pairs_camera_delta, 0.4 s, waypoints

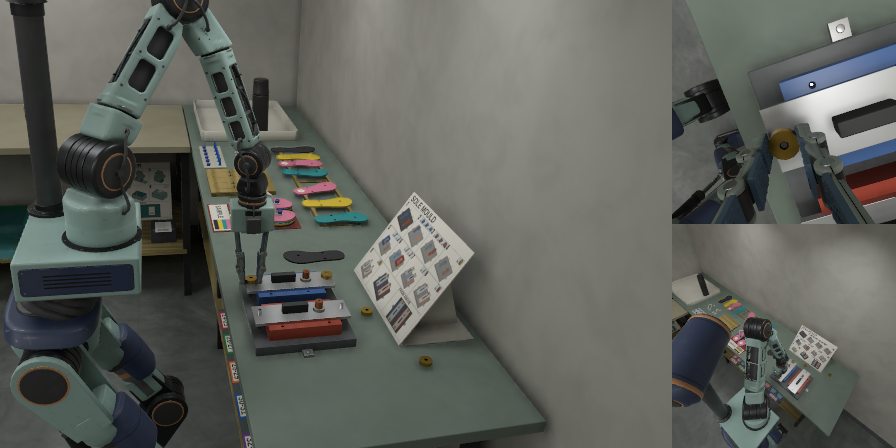R -200 117 1498, -7 90 42, 98 -2 22, 26. Base. Camera 1559, 8 -91 -41

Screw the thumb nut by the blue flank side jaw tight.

position x=+1 y=+1 z=-3 rotation rx=+1.7 ry=-25.4 rz=-11.8 grip=+15 | base forward=+0 left=+0 turn_left=+0.0
